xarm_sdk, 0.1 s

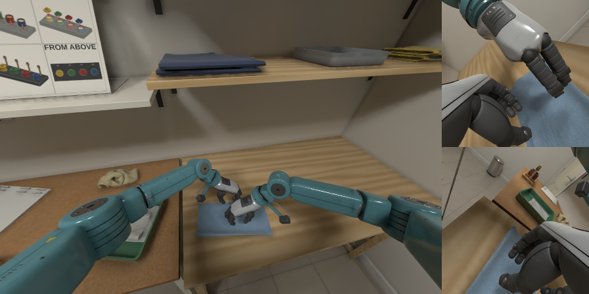R 390 -141 72, 0 2 -100, 16 99 2, 29, tips 15 25 125, 21 69 126, 4 69 125. L 480 -123 72, -1 -1 -100, 7 100 -1, 29, tips 15 -25 124, 21 -69 125, 4 -69 125. Base. Head -12 38. Camera 147 -18 631, 77 -16 -62, -21 -98 0
right.set_servo_cartesian([390.3, -140.6, 71.5, 178.9, -0.1, 170.6])
right.set_gripper_position(260)
right.move_thumb(15.2, 24.5, 124.6)
right.move_index(20.9, 68.8, 125.6)
right.move_middle(4.2, 69.0, 125.4)
left.set_servo_cartesian([479.9, -122.9, 71.7, -179.2, -0.7, 175.8])
left.set_gripper_position(256)
left.move_thumb(15.4, -24.7, 124.4)
left.move_index(21.0, -68.7, 125.2)
left.move_middle(3.7, -68.6, 124.9)
base.move(0.0, 0.0, 0.0)
head.move(-12.0, 38.1)

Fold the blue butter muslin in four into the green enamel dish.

right.set_servo_cartesian([391.4, -128.5, 56.7, 178.4, -0.1, 170.9])
right.set_gripper_position(257)
right.move_thumb(15.1, 24.6, 124.6)
right.move_index(20.9, 69.0, 125.6)
right.move_middle(4.1, 68.9, 125.4)
left.set_servo_cartesian([477.8, -134.0, 57.2, -178.9, 0.0, 172.1])
left.set_gripper_position(258)
left.move_thumb(15.6, -24.8, 124.4)
left.move_index(21.0, -69.3, 125.5)
left.move_middle(3.6, -68.8, 125.0)
base.move(0.1, 0.0, 0.0)
head.move(-12.1, 38.1)
